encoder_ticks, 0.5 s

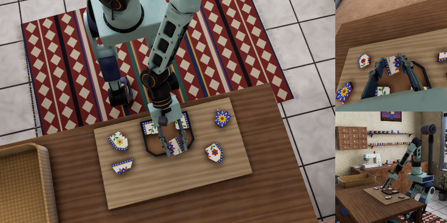R joints -53 38 -51 139 -25 -38 -134, 543 50 85, 73 4 -68, 6 -100 0, 46. Torso joints 301. Camera 638 -12 1062, -23 7 -97, 27 96 1
1447,2480,1473,3633,1758,1621,521,46,301

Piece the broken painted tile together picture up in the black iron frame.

1610,2474,1480,3644,1464,1414,437,33,301
